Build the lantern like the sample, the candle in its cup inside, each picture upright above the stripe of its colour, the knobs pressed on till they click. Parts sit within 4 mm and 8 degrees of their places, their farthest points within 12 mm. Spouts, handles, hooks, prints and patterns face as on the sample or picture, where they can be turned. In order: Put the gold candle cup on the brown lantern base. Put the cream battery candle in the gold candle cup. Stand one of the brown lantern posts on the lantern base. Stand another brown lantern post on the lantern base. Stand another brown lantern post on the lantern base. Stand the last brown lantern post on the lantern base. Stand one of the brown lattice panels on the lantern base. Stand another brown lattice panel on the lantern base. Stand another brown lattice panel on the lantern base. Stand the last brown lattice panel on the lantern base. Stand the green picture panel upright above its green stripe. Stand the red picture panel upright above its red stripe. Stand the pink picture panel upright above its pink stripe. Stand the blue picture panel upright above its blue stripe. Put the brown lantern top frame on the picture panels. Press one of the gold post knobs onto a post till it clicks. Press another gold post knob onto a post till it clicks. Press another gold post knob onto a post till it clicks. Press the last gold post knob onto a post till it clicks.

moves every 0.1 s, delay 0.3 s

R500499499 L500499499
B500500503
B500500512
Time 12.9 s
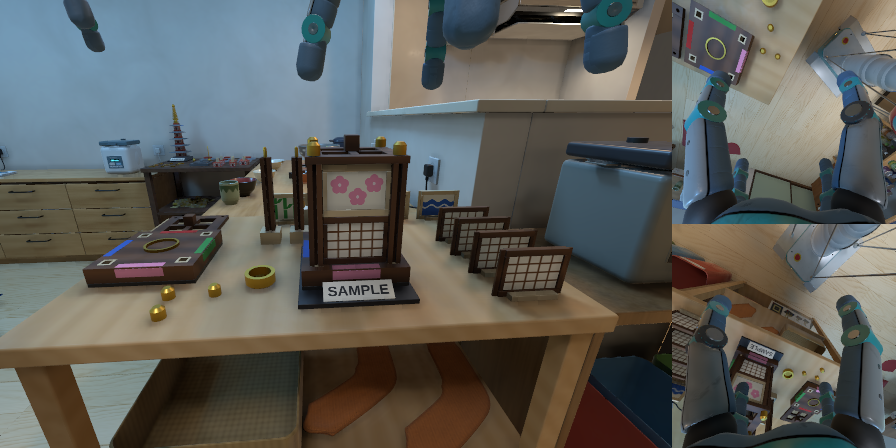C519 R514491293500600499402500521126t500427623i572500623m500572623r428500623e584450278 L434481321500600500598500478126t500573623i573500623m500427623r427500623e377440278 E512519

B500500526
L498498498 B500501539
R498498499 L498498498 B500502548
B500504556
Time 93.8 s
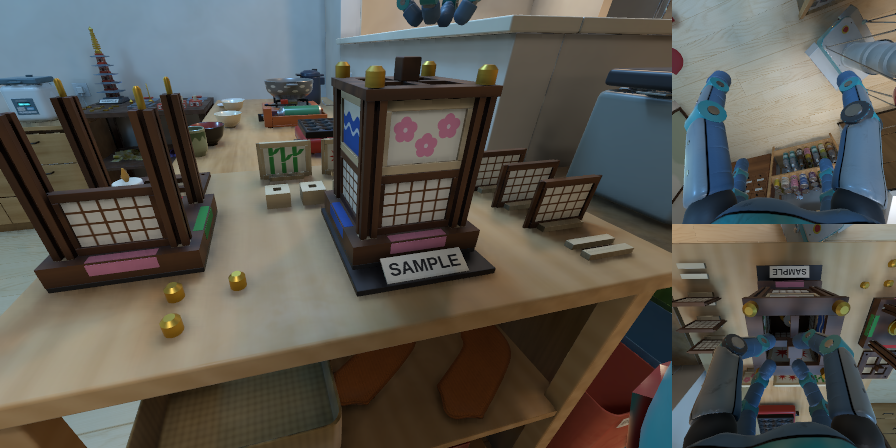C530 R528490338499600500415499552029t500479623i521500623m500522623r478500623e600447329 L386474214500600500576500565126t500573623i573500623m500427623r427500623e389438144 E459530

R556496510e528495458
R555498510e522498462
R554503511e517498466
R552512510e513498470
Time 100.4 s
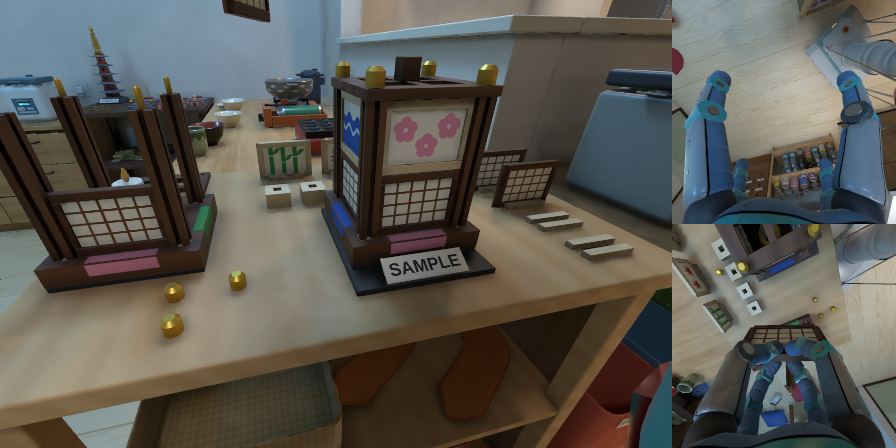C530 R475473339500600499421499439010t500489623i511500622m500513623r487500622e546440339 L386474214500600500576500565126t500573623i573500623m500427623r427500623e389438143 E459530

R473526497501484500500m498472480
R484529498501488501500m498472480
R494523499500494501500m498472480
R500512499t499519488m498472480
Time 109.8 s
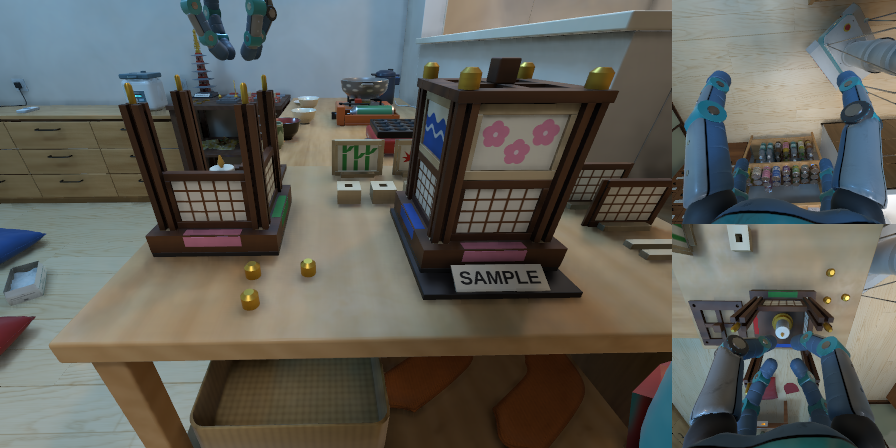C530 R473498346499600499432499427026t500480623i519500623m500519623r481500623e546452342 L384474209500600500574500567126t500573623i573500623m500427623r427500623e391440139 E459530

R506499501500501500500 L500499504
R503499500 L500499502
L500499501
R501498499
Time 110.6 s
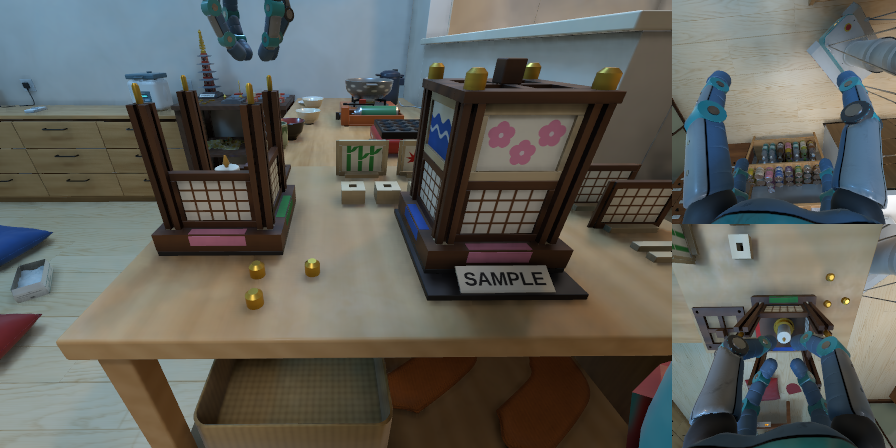C530 R477498347499600499429499429026t500480623i519500623m500519623r481500623e550452343 L384474212499600500576501565126t500573623i573500623m500427623r427500623e389439142 E459530

R515480499500508500500
R527479500500512500500t500498500i503500500m500502500r498500500
R537484500500515500500
R543490498500517500500
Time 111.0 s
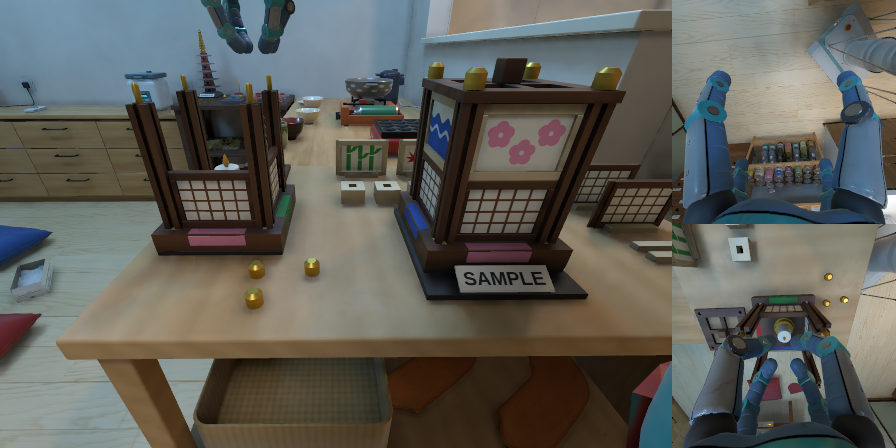C530 R477495347499600499427499431026t500480623i519500623m500519623r481500623e550451343 L384474212499600500576501565126t500573623i573500623m500427623r427500623e390439142 E459530

R549497498500518500500
R554501499499517500500m500501500
R556502499499516500500
R556502499500516500500
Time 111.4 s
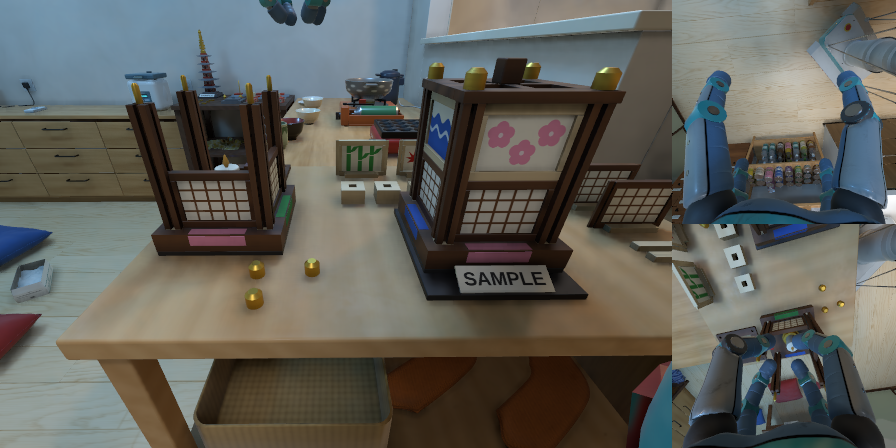C530 R492489348499600500414499449029t500479623i521500623m500521623r479500623e565448342 L384474212499600500576501565126t500573623i573500623m500427623r427500623e390439142 E459530

R555502499500516500500
R555502499500516499500
R555502498499516499500
R555502498499516500500
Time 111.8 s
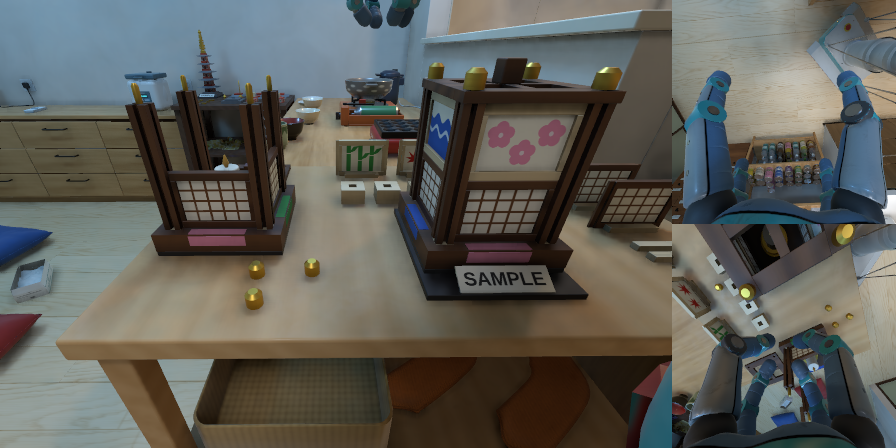C530 R516490348498600500404498472030t500479623i522500623m500522623r479500623e588447336 L384474212499600500576501565126t500573623i573500623m500427623r427500623e389439142 E459530

R556503499500516500500
R556503499500516499500
R555502499500516499500e530497458
R554502499500516500500e526499459
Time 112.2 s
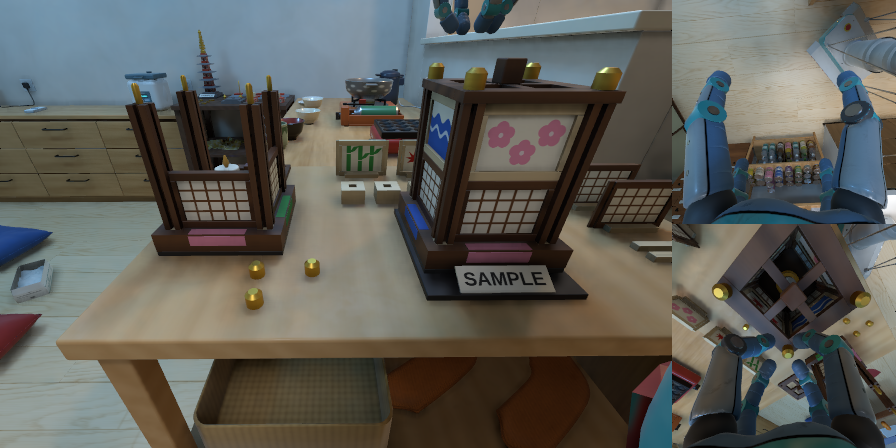C530 R540492347498600499400498496030t500479623i522500623m500522623r479500623e609445321 L384474212499600500576501565126t500573623i573500623m500427623r427500623e389439142 E459530

R555502499500516500500
R556503499500516499500
R555503499500516499500
R554504500500517500500
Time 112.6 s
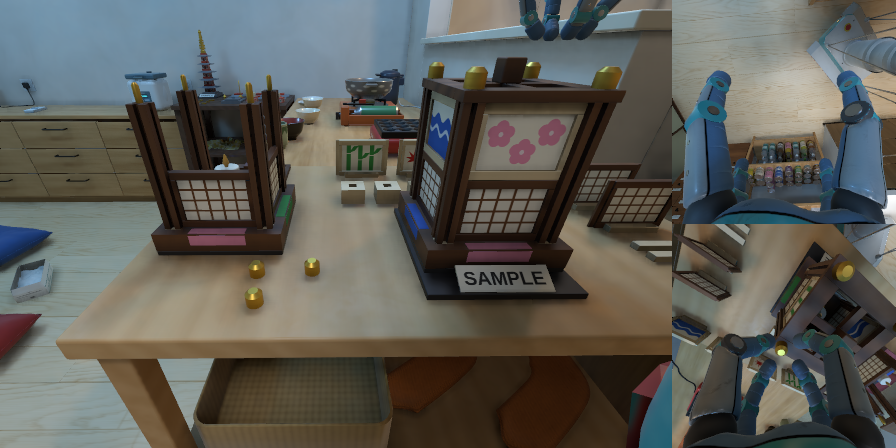C530 R564494347498600500402498521030t500479623i522500623m500522623r479500623e622443303 L384474212499600500576501565126t500573623i573500623m500427623r427500623e389439142 E459530

R551507499500518500500
R546511499500518499500
R539522499500517499500e503502486
R532534499500516500500
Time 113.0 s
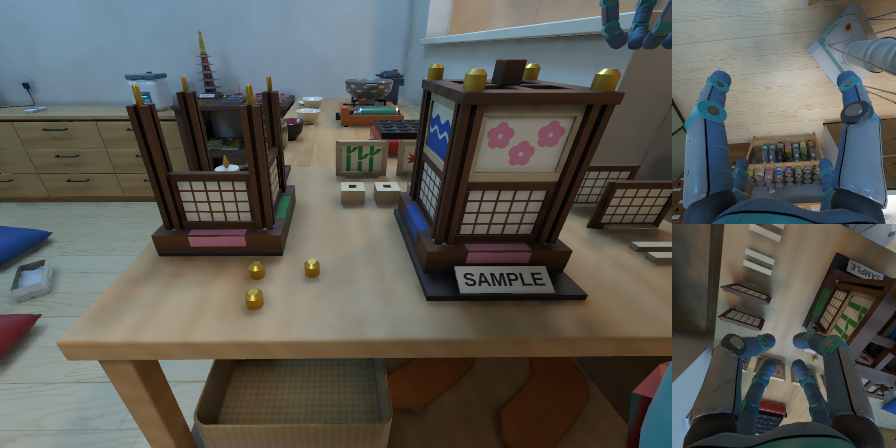C530 R588496348498600500410498544030t500479623i522500623m500522623r479500623e629442286 L384474212499600500576501565126t500573623i573500623m500427623r427500623e389439142 E459530

R518544500500511500500
R507549500500506500500
R500548500
R499542499
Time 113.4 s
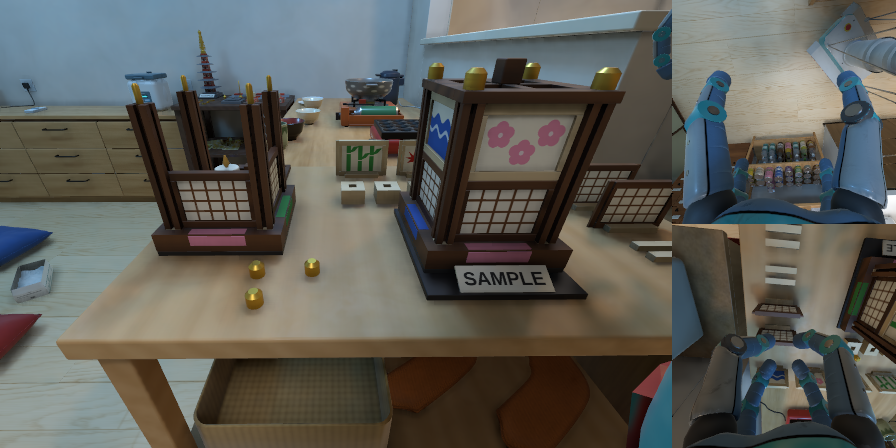C530 R605506348498600500425499566030t500478623i522500623m500522623r479500623e630442279 L384474212499600500576501565126t500573623i573500623m500427623r427500623e389439142 E459530

R500530499
R500517499e500504507
R500507500
R500501500
